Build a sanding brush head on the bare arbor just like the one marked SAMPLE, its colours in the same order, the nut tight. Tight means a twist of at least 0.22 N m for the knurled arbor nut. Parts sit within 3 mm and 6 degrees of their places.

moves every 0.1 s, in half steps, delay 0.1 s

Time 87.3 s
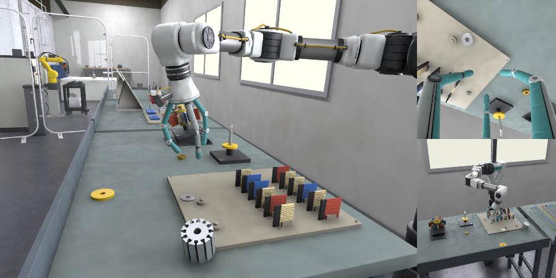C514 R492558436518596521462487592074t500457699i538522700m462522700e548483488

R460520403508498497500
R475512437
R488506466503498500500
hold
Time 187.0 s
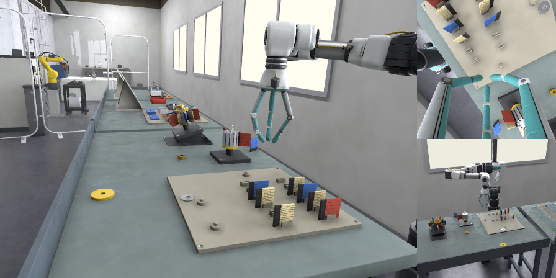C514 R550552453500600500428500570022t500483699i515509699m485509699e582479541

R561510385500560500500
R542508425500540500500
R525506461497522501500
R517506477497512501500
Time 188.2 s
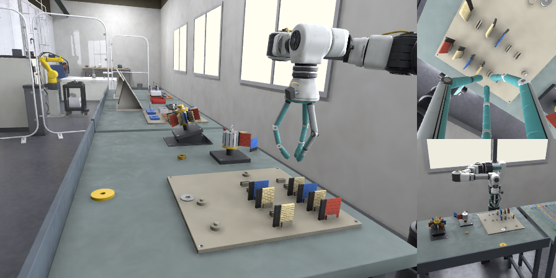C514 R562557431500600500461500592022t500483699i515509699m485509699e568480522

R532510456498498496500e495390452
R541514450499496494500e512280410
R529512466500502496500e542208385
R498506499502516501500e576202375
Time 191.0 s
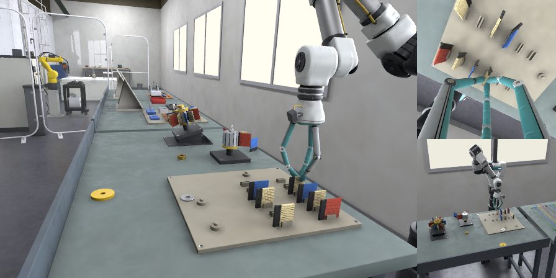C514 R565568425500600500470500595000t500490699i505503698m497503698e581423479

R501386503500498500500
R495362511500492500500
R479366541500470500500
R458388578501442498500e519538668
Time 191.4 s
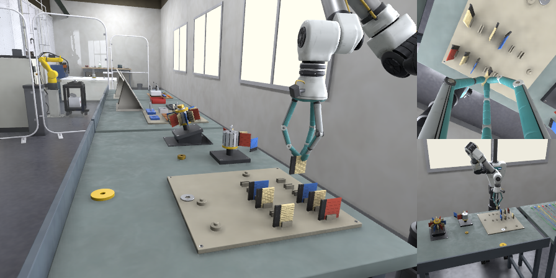C514 R564552426499600499468500595000t500490698i505503698m497503698e587418489

R437424611501418498500e494602704
R422454635501402498500e481656717
R413474649500396500500e489684706
R409484655502394501500e509664669
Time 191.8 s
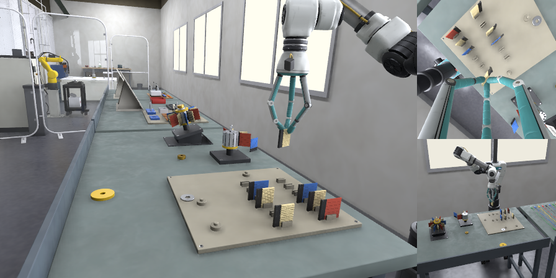C514 R555540442500600499433501574000t500490698i505503698m497503698e588429517

R411486656502392501500
R412486655503392502500
R411484652503390502500
R412484650502390501500e539558562
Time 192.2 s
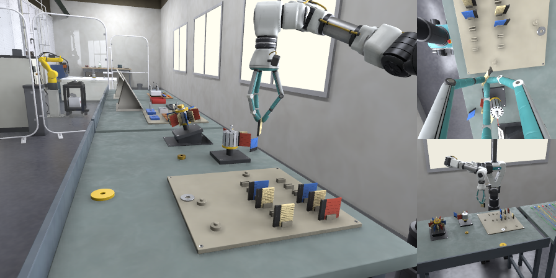C514 R540538466500600499404501526000t500490698i505503698m497503698e591451540

R411484652502390501500e535548550
R413484653502390501500e528542539
R414484651502390501500e520536529
R417488646502394501500e510530518
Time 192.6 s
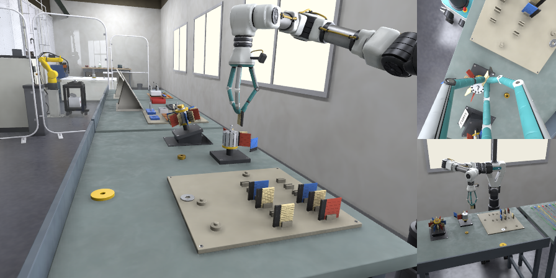C514 R526536489500600499405500470000t500490698i505503698m497503698e596459549

R430506622502410501500e501526510
R447530595502430501500e498524506
R468550558503456502500
R485558528
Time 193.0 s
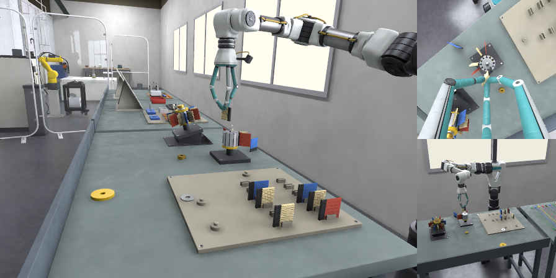C514 R516538508501600499428500430000t500490698i505503698m497503698e597463551

R496546510
hold
hold
hold
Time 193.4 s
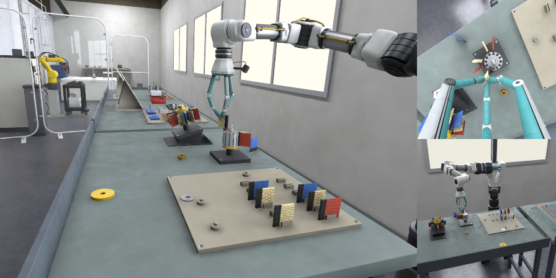C514 R514545511500600500433500426000t500490698i505503698m497503698e597466552

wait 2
R497500501
R493504503
R493506503
R496508502
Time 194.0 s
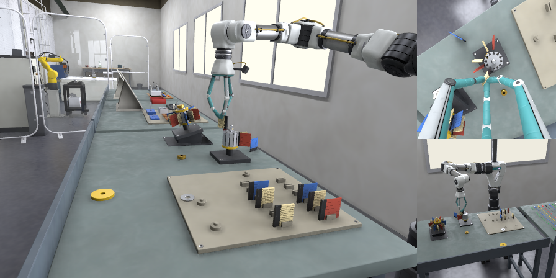C514 R514545511500600500433500426000t500490698i505503698m497503698e596466551

R500510500
R503510499
hold
hold
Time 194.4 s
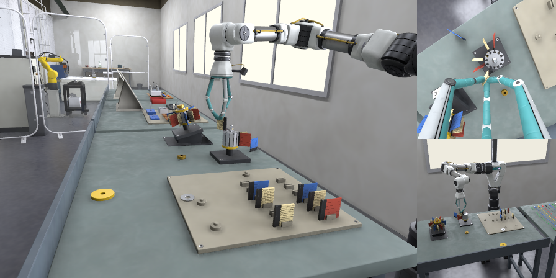C514 R513547511500600500433500426000t500490698i505503698m497503699e596467551

hold
hold
R504512498
R504528498501498503500
R504544498
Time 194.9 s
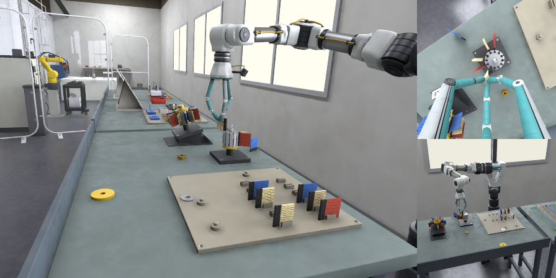C514 R513548511500600500433500426000t500490698i505503698m497503699e596467551

R504550498
R502546497
R502538497e496524502
R504524498
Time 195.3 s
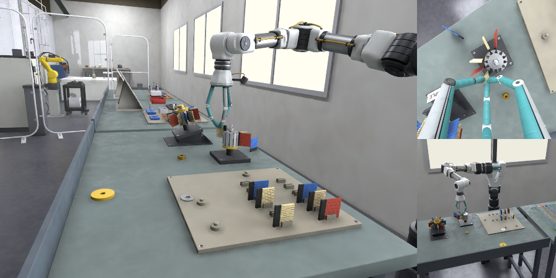C514 R513555511499600500434500425000t500490698i505503698m497503698e596469552

R503512499
hold
hold
hold
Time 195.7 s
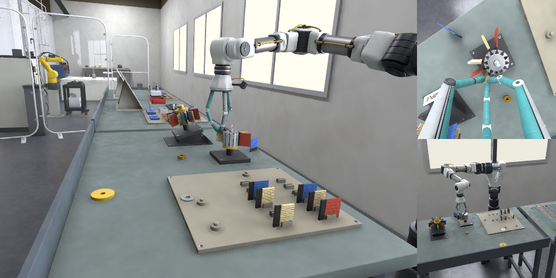C514 R513559511499600500434500425000t500490698i505503698m497503699e595472552

Rt500512496i486492494m514491494
Rt500504499i495497498m505497498
Rt500499500i501500500m499500500
Rt500499500i501500500m499500500
Rt500498500i501501500m498501500
R504494498i502501500
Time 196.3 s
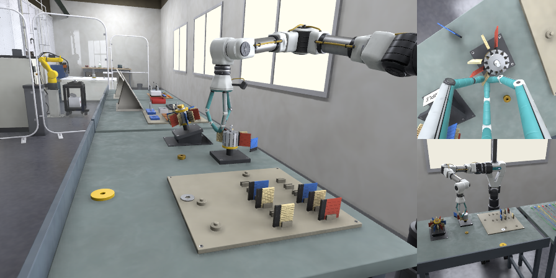C514 R513559511499600500434500425004t500488699i506504699m495504699e595472552

R504468498t500495500i506503500m494503500
R507440500499496502500t500493500i507504500m492504500
R522420509493480507500t500495500i506503500m492504500
R543418522486458515500t500499500
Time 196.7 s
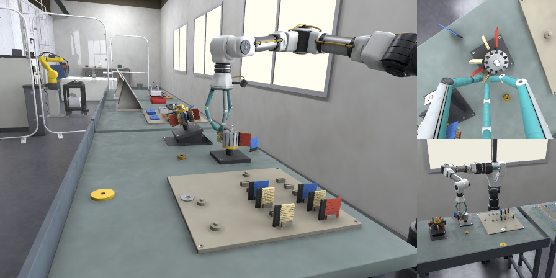C514 R513556511499600500434499425016t500483699i511507699m489507699e596471552

R565440536481438523500i502501501
R578466545478424531500
R584488546479418537500
R586502547483416541500t500500501
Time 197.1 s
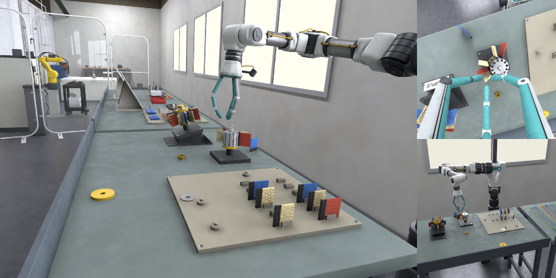C514 R520546515490599490456487411023t500482699i515509700m485509699e611477562

R586508547486416545500e663616546
R587516546488418549500
R585522544490418553500
R585528544494420558500
